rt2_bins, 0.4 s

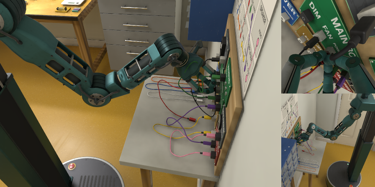R 640 77 177, 72 -14 -68, 17 -92 36, 1, tips 0 -12 152, -1 -1 146, -11 6 152. Camera 447 -539 746, -6 72 -69, 100 3 -6

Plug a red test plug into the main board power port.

0 110 132 137 128 128 128 216 128 110 134 146 138 136 108 139 138
